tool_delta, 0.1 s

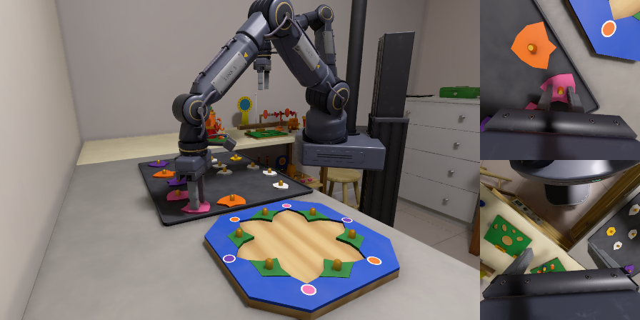R 108 23 1301, 0 100 0, -30 0 -95, 110. L -110 279 625, 0 100 0, -23 0 -97, 28. Base. Camera 304, -1 27 96, 100 2 0

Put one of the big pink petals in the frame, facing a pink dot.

R500500500500500500500 L500500500500500500472 B500500500
